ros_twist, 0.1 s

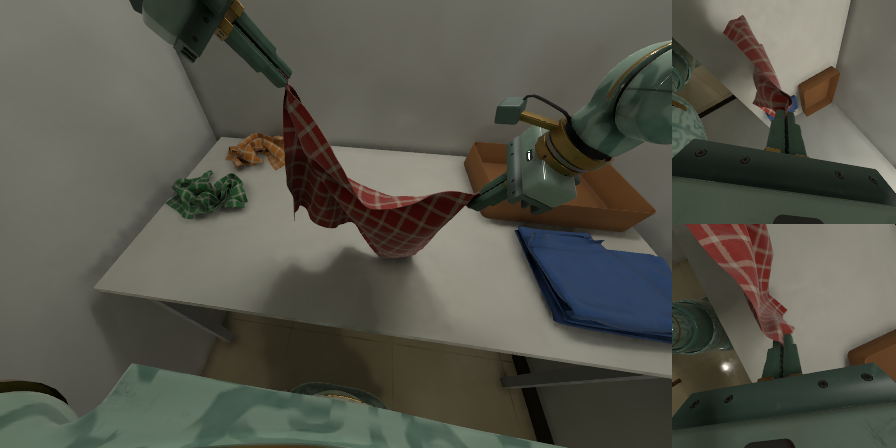R 452 -192 271, 22 28 -94, 97 -18 18, 2. L 461 133 445, 25 -58 -78, 75 -39 53, 2. Base. Head 9 52. Camera 148 11 549, 61 9 -78, 15 -99 0

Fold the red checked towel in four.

right_twist: {linear: {x: -0.010, y: -0.019, z: 0.064}, angular: {x: -0.29, y: 0.10, z: 0.15}}
right_gripper: {position: 0.000}
left_twist: {linear: {x: -0.027, y: 0.081, z: -0.108}, angular: {x: -0.18, y: 0.43, z: 0.26}}
left_gripper: {position: 0.000}
cmd_vel: {linear: {x: 0.000, y: 0.000}, angular: {z: 0.00}}
head: {pan: 0.00, tilt: 0.00}
